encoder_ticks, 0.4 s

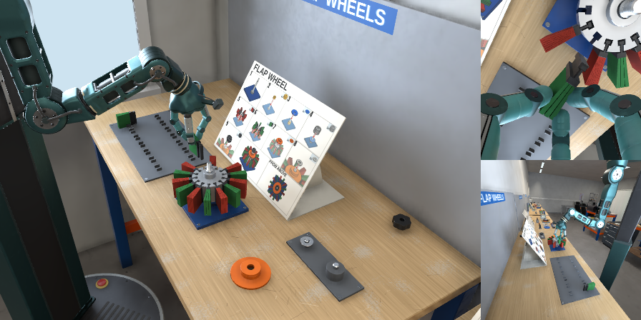R joints -39 -3 118 12 -74 164, 334 238 150, 3 5 -100, -56 -83 -6, 16, tips 0 -18 152, 13 7 151, -13 8 150. Torso joints 831. Base. Camera 833 -650 765, -31 77 -56, 93 37 0
1604,2011,3394,2187,1211,3913,16,0,-18,152,13,7,151,-13,8,150,831,0,0,2048

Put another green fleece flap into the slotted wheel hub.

1642,2011,3385,2158,1231,3940,1,0,-4,146,10,-1,148,-9,0,147,831,0,0,2048
